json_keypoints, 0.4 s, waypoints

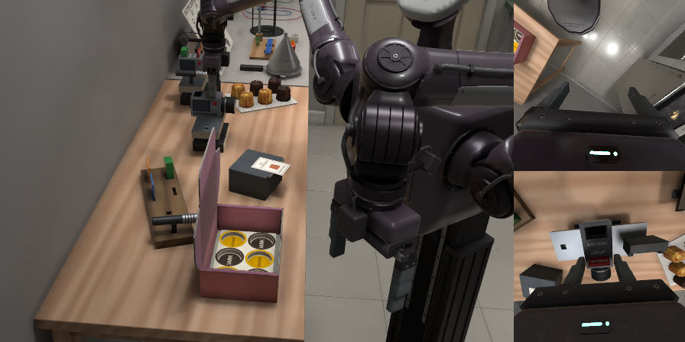R 130 -742 177, 1 0 -100, -58 -82 0, 53. L 414 281 369, 0 0 -100, 0 100 0, 110. Base. Camera 843 718 886, -44 -73 -52, -87 50 2
{"right": {"points": [128.8, -742.2, 297.0, 150.6, -712.6, 177.1, 108.6, -772.2, 176.9]}, "left": {"points": [413.9, 281.4, 488.7, 413.6, 346.5, 368.8, 413.6, 216.5, 368.7]}, "base": [0.0, 0.0, 0.000]}

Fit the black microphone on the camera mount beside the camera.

{"right": {"points": [129.1, -741.1, 304.7, 151.2, -711.1, 184.8, 108.7, -771.4, 184.6]}, "left": {"points": [413.8, 281.5, 488.6, 413.6, 346.4, 368.6, 413.6, 216.4, 368.7]}, "base": [0.0, 0.1, 0.000]}
